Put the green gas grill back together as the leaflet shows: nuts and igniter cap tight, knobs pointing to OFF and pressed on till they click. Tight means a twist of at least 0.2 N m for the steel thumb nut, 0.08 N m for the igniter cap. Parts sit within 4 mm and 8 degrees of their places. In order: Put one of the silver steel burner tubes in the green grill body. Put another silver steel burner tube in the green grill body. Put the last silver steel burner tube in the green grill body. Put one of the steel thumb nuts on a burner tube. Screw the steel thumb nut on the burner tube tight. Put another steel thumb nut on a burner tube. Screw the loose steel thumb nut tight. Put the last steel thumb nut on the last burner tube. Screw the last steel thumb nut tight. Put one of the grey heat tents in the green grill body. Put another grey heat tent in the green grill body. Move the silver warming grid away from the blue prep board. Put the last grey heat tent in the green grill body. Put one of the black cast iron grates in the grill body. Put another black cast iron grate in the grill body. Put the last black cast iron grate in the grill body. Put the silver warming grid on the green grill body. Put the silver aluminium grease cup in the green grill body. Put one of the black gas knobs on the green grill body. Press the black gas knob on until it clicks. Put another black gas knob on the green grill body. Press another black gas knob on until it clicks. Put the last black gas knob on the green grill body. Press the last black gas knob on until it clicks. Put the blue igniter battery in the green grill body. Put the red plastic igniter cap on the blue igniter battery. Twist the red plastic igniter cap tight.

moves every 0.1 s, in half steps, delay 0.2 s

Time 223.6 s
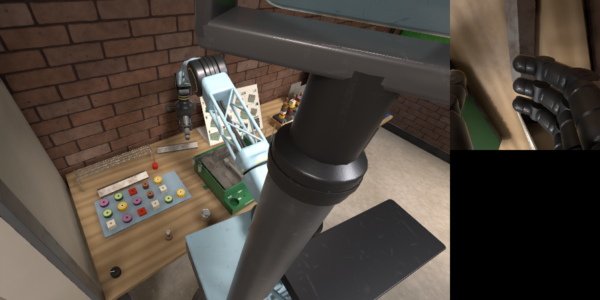C542 R457706518505599485473516595064t500407675i530494665m500495666r470494665e492582432

R499530502
hold
hold
hold
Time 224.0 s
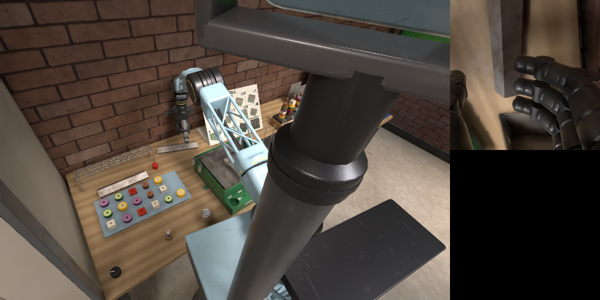C542 R454715521505599486469515594064t500407675i530494665m500495666r470494665e490594435

R496518499
R491540498
R489556497
R491558496
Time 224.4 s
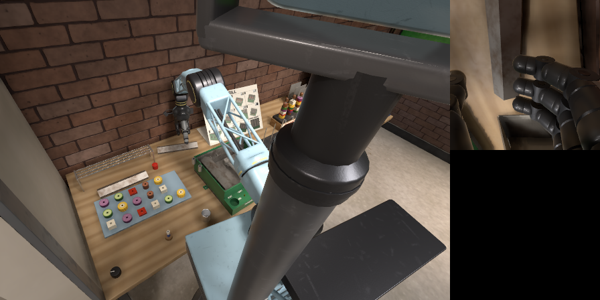C542 R454717520505599486469515594064t500407675i530494665m500495666r470494665e490594435

R495552497
R498546499
R500534500
R500524500
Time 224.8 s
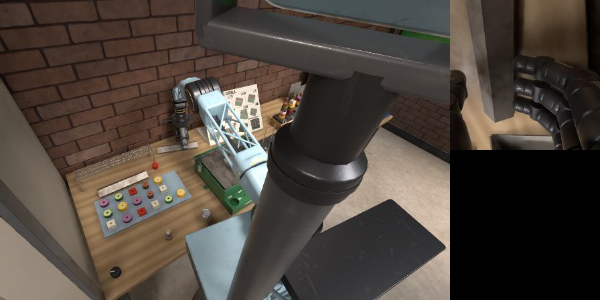C542 R452729520505599486469515594064t500407675i530494665m500495666r470494665e489603437

R500510500
hold
hold
Rt500505500
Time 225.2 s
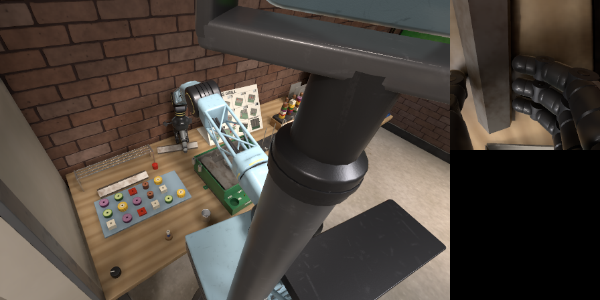C542 R452733520505599486469515594063t500407675i530494665m500494665r470494665e489607437

Rt500522507r500500501
Rt500525507
Rt500525506i500501501
Rt500526505
Rt500526504
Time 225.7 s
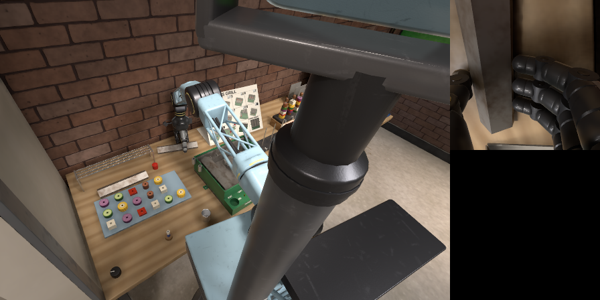C542 R452732520505599486469515594053t500418678i530494665m500494665r470494666e489607437

Rt500526504i500499499m500498498r500497497
R501508502502500501500t500526503i500497498m500495497r500494495
Rt500527503i500494497m500493495r500492494
Ri500492497m500491495r500490493
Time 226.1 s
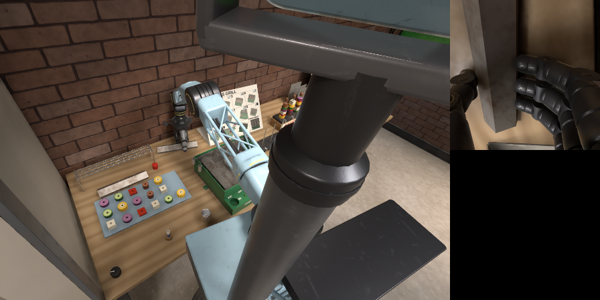C542 R452732519505599485469516594050t500424680i530497666m500497666r470497667e489608438

Ri500491496m500490494
hold
R499504502
R501494502
R501482502
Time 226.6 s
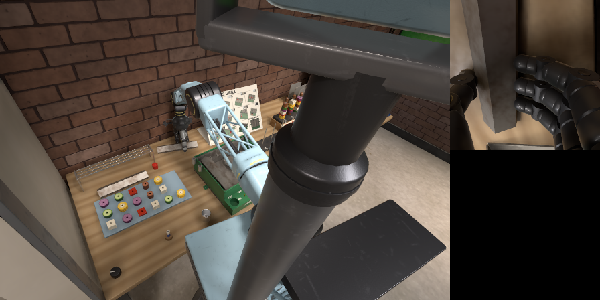C542 R452732520505599484469517594049t500423679i530495666m500496666r470496666e489608438

R500464500
R499448498
R498436501
R500434500
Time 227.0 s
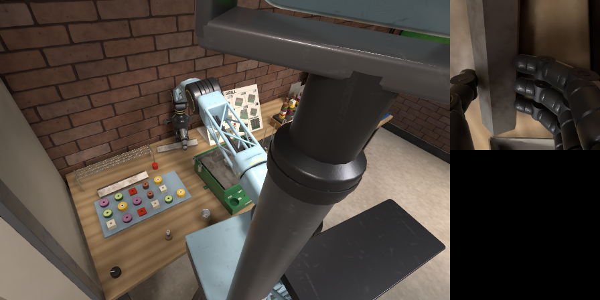C542 R452728520505599486469515594048t500424679i530495667m500496666r470496665e489604437

R500432500
R504432499i500503501m500497498r500498500
R509438495498504501500m500501500r500501502
R516444491498506501500m500504502
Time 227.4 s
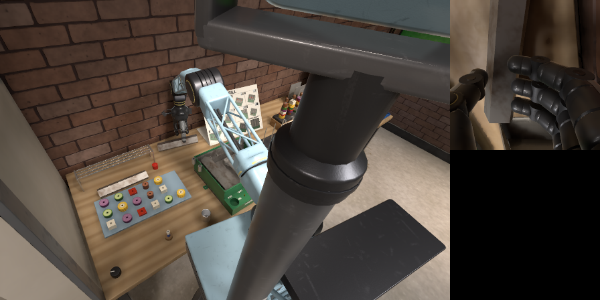C542 R452713520505599486469514594025t500441682i530488663m500490663r470490662e489594435

R518456489499506498500m500502502r500502502
R510478493499504498500r500501501
hold
hold
